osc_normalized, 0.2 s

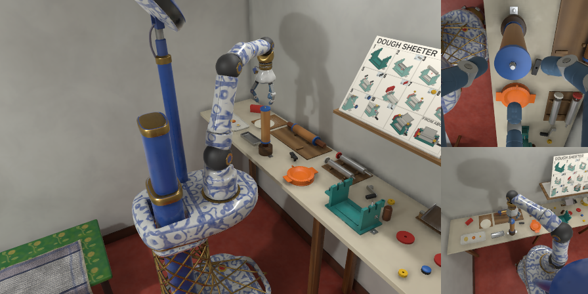R 418 273 297, 0 1 -100, 91 -42 0, 62, tips 0 -39 146, 34 19 146, -34 20 146. Base. Camera -307 -1069 945, 29 81 -51, 92 -38 -7

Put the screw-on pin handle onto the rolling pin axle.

[0.011, -0.053, 0.009, 0.000, -0.007, -0.007, 0.22, 0.000, 0.035, 0.000, -0.031, -0.014, 0.001, 0.029, -0.017, 0.000, 0.000, 0.000, 0.000]
